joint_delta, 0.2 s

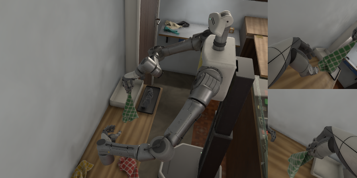R joints 62 13 -66 116 26 -108 96, 534 126 349, 1 11 -99, 100 0 1, 0, tips 17 44 135, 28 51 135, 7 50 135, -12 51 131. L joints 24 58 -37 69 149 -65 -25, 549 330 185, -35 -88 -31, -93 37 0, 36, tips 14 -25 134, 25 -77 135, 7 -77 135, -12 -77 131. Torso joints 906. Base. Camera 178 1222 1371, 21 -72 -66, -96 -29 1

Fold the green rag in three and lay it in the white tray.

R566492461471567462513500t504529488i493486494m499493496 L500500500500500500500499t500501500i500500500m500500500r500500500 B500500500
